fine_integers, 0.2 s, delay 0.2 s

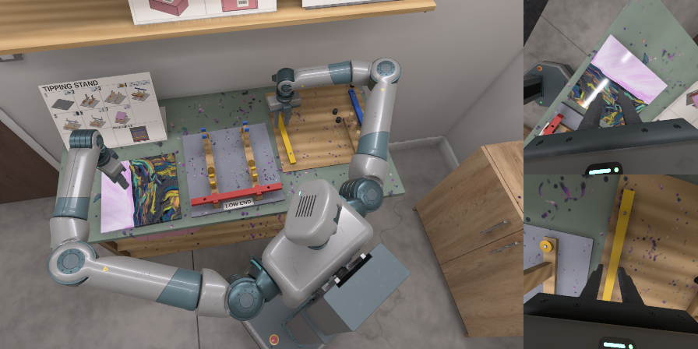R 553 -340 71, -1 0 -100, -40 -92 0, 36. L 659 335 184, 0 0 -100, 94 34 0, 36. Base. Camera -43 283 1228, 35 -30 -89, -63 -77 1
55298,-33990,7126,-30728,6417,151,3617,65910,33537,18401,-18097,-25653,6,3643,0,0,0

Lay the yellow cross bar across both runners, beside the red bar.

55715,-35027,6006,-30636,7069,6,3617,65898,33578,18395,-18093,-25648,0,3643,0,0,0
